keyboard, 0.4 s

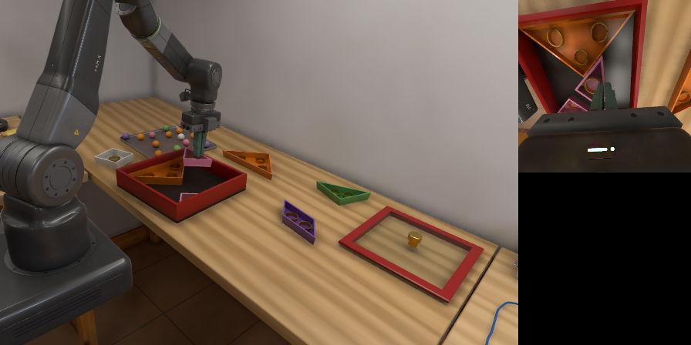R -138 440 1005, -6 100 -7, 63 9 77, 2. Base. Camera 538, 4 44 90, 100 -9 0

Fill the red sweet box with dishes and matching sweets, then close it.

> d1 f3 s1 x2
